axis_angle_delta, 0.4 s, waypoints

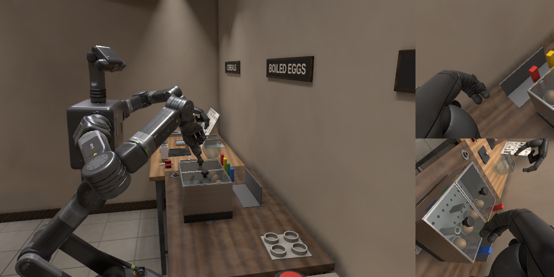R 394 -250 1052, 39 -1 -92, 1 100 0, 60, tips 15 9 125, 24 84 126, 6 84 125, -10 40 66, -21 39 60. L 447 210 1053, 11 -20 -97, -95 26 -16, 60, tips 15 -9 124, 24 -85 125, 7 -84 125, -10 -40 66, -21 -39 60. Base. Camera 289 -1274 1368, 13 96 -24, 99 -14 -2

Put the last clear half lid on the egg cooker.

right position: 0.0 -0.2 0.0; rotation: -0.64 0.52 0.56 0.8; gripper: 6.0; thumb: 0.0 0.0 0.0; index: 0.0 -0.1 0.0; middle: -0.1 -0.1 0.0; ring: 0.0 0.0 0.0; little: 0.0 0.0 0.0
left position: 0.1 0.1 0.0; rotation: -0.62 0.31 0.72 0.6; thumb: 0.0 0.0 0.0; index: 0.0 0.0 0.0; middle: 0.0 -0.1 0.0; ring: 0.0 -0.1 0.0; little: 0.0 0.0 0.0
base: 0.0 0.1 0.0
